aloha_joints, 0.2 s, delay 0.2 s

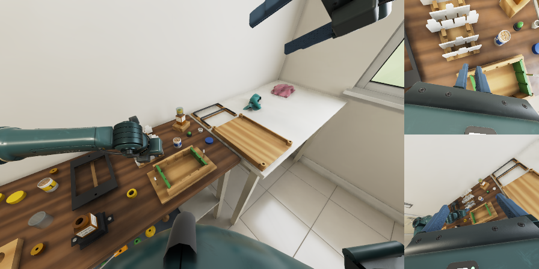R joints 93 57 -33 123 -87 89 60, 402 -177 479, 69 50 -52, 32 -86 -40, 110. L joints 91 43 -102 120 -126 77 87, 475 147 103, 50 3 -87, 4 -100 -1, 18. Torso joints 365. Base. Camera 113 -9 501, 75 -8 -66, -11 -99 0
[1.588, 0.744, -1.785, 2.099, -2.192, 1.339, 1.512, 0.16, 1.618, 0.990, -0.579, 2.145, -1.526, 1.549, 1.055, 1.00, 0.365, 0.000, 0.000, 0.000]

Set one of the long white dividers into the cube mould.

[1.604, 0.866, -1.808, 1.968, -2.085, 1.045, 0.993, 0.16, 1.607, 0.997, -0.577, 2.155, -1.528, 1.541, 1.056, 1.00, 0.368, 0.000, 0.000, 0.000]
